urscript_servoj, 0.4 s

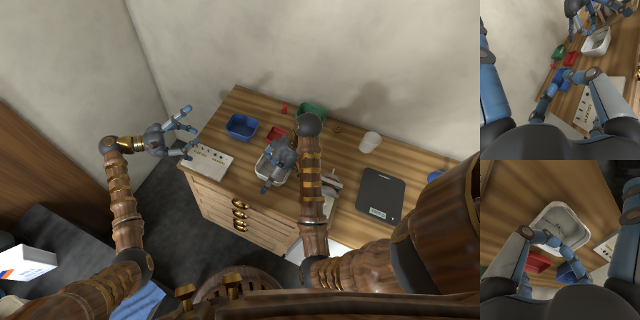R joints 56 -1 -46 119 10 -111 -55, 534 -267 90, 14 16 -98, 64 74 21, 5, tips 0 -12 164, 134 0 167, 0 12 163, -138 0 165. L joints -1 15 10 82 78 -96 6, 669 35 195, 8 -98 -17, -100 -8 0, 23, tips 0 21 179, 146 0 157, 0 -21 179, -146 0 158. Torso joints 579. Base. Head -13 58. Camera 103 -15 911, 51 -12 -85, -22 -98 0
servoj([0.9763, -0.0247, -0.7950, 2.0764, 0.1767, -1.9428, -0.9611]) # right
rq_move(248) # right
set_thumb([0.000, -0.012, 0.164]) # right
set_index([0.134, 0.000, 0.167]) # right
set_middle([0.000, 0.012, 0.163]) # right
set_ring([-0.138, 0.000, 0.165]) # right
servoj([-0.0170, 0.2569, 0.1832, 1.4397, 1.3649, -1.6741, 0.1061]) # left
rq_move(225) # left
set_thumb([0.000, 0.021, 0.179]) # left
set_index([0.146, 0.000, 0.157]) # left
set_middle([0.000, -0.021, 0.179]) # left
set_ring([-0.146, 0.000, 0.158]) # left
set_torso([0.579])
set_base([0.000, 0.000, 0.0000])
set_head([-0.2224, 1.0204])

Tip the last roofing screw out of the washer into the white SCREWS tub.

servoj([0.9532, -0.0637, -0.7796, 2.2423, 0.1668, -1.9148, -1.0233]) # right
rq_move(255) # right
set_thumb([0.000, -0.010, 0.161]) # right
set_middle([0.000, 0.009, 0.160]) # right
set_ring([-0.140, 0.000, 0.164]) # right
set_head([-0.2212, 1.0196])
